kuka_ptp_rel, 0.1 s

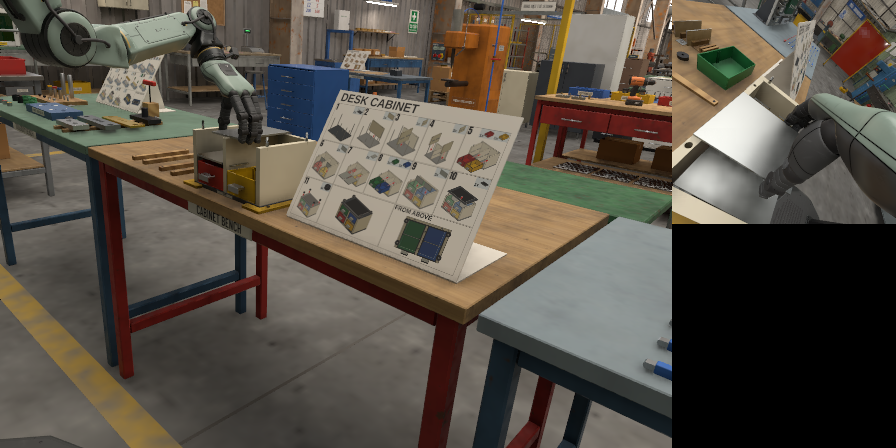R joints -18 25 77 -38 -106 90, 639 50 1007, 0 0 -100, 14 -99 1, 102, tips 21 -6 149, 27 115 150, 5 114 150, -16 114 146. Torso joints 836. Base. Camera 23 -1021 1233, 62 70 -34, 76 -64 6

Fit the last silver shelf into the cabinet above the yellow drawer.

PTP_REL {A1 -0.01, A2 0.03, A3 0.48, A4 -0.09, A5 -0.40, A6 -0.31}
GRIP(87.1)
